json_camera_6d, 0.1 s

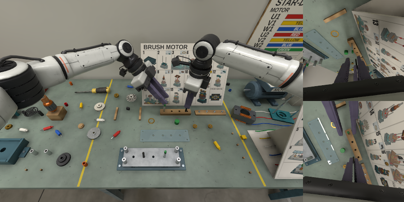R 161 15 574, 0 66 75, 50 -65 57, 6. L 58 -10 578, 62 64 46, 26 -72 65, 26. Base. Head 0 48. Camera 530, 0 -67 -74
{"right": {"position": [0.161, 0.015, 0.574], "rotation": [-0.866, -0.373, 0.333, 0.500, -0.651, 0.572], "gripper": 0.006}, "left": {"position": [0.058, -0.010, 0.578], "rotation": [-0.741, 0.285, 0.608, 0.258, -0.715, 0.650], "gripper": 0.026}, "base": [0.000, 0.000, 0.000], "head": [0.000, 0.839]}

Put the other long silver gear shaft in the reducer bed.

{"right": {"position": [0.126, 0.046, 0.540], "rotation": [-0.866, -0.373, 0.335, 0.501, -0.647, 0.575], "gripper": 0.000}, "left": {"position": [0.058, -0.010, 0.577], "rotation": [-0.741, 0.285, 0.608, 0.258, -0.715, 0.649], "gripper": 0.026}, "base": [0.000, 0.000, 0.000], "head": [-0.001, 0.838]}
